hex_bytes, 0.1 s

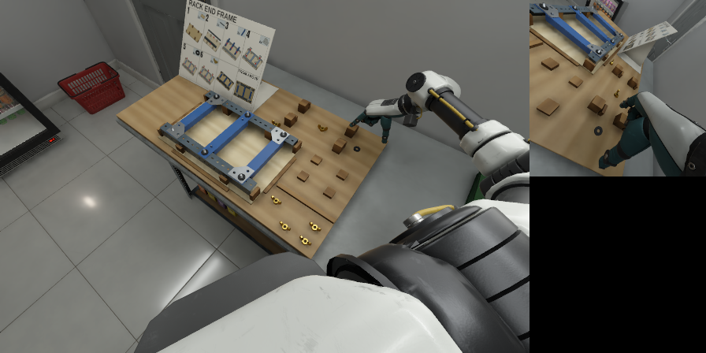R 336 591 548, 0 100 0, -79 -1 62, 71, tips 15 -12 123, 15 105 124, 7 43 74, -10 40 66, -21 39 59. Base. Head -26 57. Camera 709, 0 84 54, 100 0 0

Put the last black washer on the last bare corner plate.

7FE8018187FD80381B4777FF81B80D7FF7EA810800800800800800800800800800800800800800800
